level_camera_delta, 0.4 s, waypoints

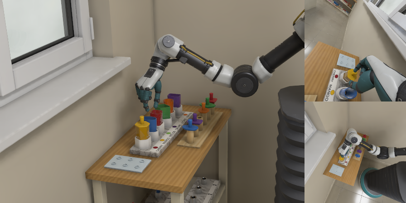R -32 636 1693, -1 100 0, -66 -1 -75, 16, tips 15 25 125, 16 70 125, 6 44 70, -10 41 62, -22 40 56. Base. Camera 809, -2 34 94, 100 5 0

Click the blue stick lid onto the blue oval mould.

R614507527500519499499t500499500i500500500m500500504r500500503l501500502 B500500500
